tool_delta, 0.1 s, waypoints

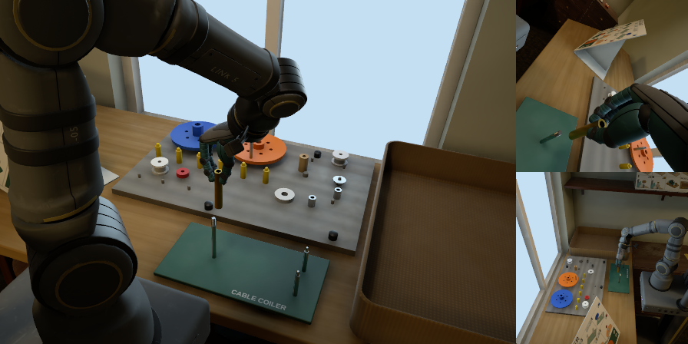R -48 426 610, 1 100 1, -75 0 66, 6, tips 13 29 105, 21 46 105, 6 49 105. Base. Camera 613, 2 56 83, 100 -4 0

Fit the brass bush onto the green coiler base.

R516497507500501499494t501508498i499496498m500497499 B500500500
